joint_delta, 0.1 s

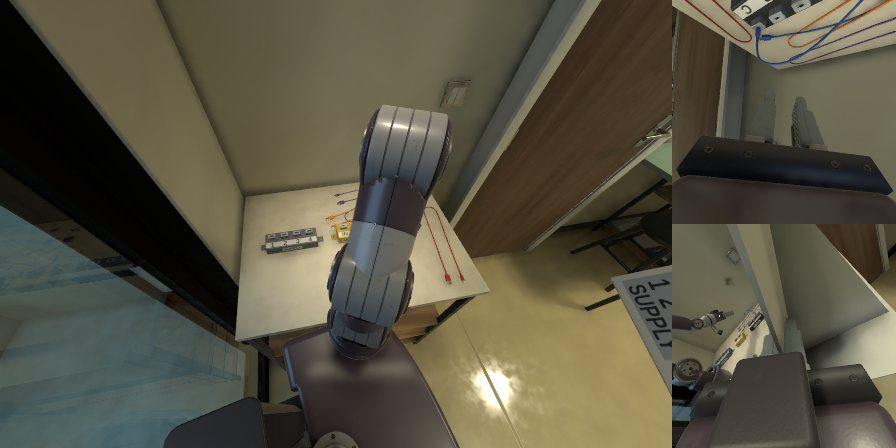R joints 41 25 11 96 -109 -92 76, 468 -265 336, 43 88 -22, 72 -48 -49, 7. L joints 52 -5 32 128 -14 -28 1, 335 495 205, 58 55 -61, -64 77 9, 24. Torso joints 706. Base. Head 70 52. Camera -32 70 735, 21 58 -79, 94 -34 0

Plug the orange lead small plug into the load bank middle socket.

R501502502501506495494493 L485490527499697467434500 B500500500 E500500
